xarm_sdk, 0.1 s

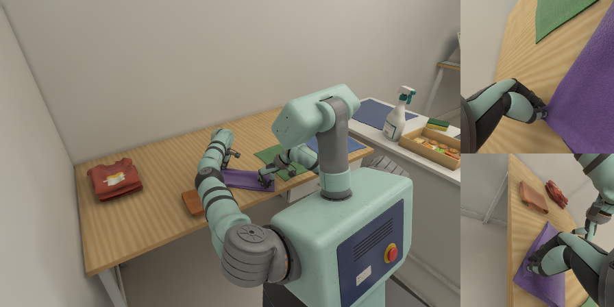R 484 -127 804, 2 1 -100, 72 69 2, 0, tips 13 30 105, 18 44 106, 7 43 105. L 695 -57 805, 4 27 -96, -64 75 18, 0, tips 13 -31 105, 18 -43 105, 4 -39 106. Base. Camera -162 439 1523, 71 -44 -55, -55 -83 -4
right.set_servo_cartesian([484.0, -127.4, 803.6, 179.1, 0.3, 133.6])
right.set_gripper_position(2)
right.move_thumb(12.7, 30.4, 105.1)
right.move_index(18.2, 43.6, 106.0)
right.move_middle(6.7, 42.9, 104.5)
left.set_servo_cartesian([695.0, -57.3, 805.5, 169.5, 11.7, -141.5])
left.set_gripper_position(0)
left.move_thumb(13.3, -31.4, 104.7)
left.move_index(17.5, -42.7, 105.5)
left.move_middle(3.7, -39.2, 105.6)
base.move(0.0, 0.0, 0.0)

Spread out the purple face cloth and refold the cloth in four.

right.set_servo_cartesian([478.9, -126.0, 801.8, 178.7, -0.2, 133.6])
right.set_gripper_position(0)
right.move_thumb(17.2, 66.3, 85.2)
right.move_index(14.8, 17.9, 92.0)
right.move_middle(4.4, 33.9, 99.1)
left.move_thumb(17.6, -66.2, 84.8)
left.move_index(15.6, -19.7, 92.4)
left.move_middle(4.6, -27.2, 97.8)
